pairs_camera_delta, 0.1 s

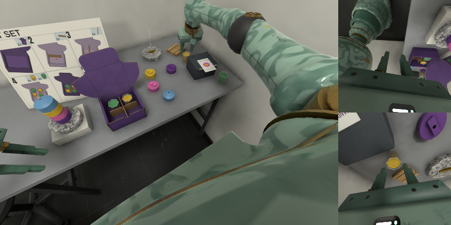R 96 -345 741, -5 31 95, -97 20 -12, 46. L -319 117 333, 48 34 81, -27 -82 51, 30. Base. Camera 518, 0 -53 -85

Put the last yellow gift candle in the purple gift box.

R: position x=-1 y=+9 z=+16 rotation rx=+0.3 ry=+0.0 rz=+0.0 grip=+18 | L: position x=+0 y=+0 z=+0 | base forward=+0 left=+0 turn_left=+0.0
